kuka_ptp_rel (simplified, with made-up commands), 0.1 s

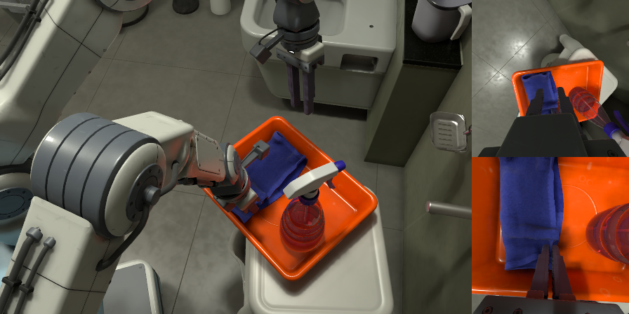R joints -50 55 98 153 -15 50, 631 187 566, 24 10 -96, 43 -90 1, 5. L joints 19 43 82 16 58 -3, 769 298 720, 4 -23 -97, 43 -88 23, 24. Torso joints 482. Camera 551 -170 1353, 9 52 -85, 97 -25 -6

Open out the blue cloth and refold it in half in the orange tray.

R: PTP_REL {A1 -0.17, A2 -0.48, A3 0.28, A4 0.22, A5 -0.22, A6 -0.07}
R: GRIP(0.0)
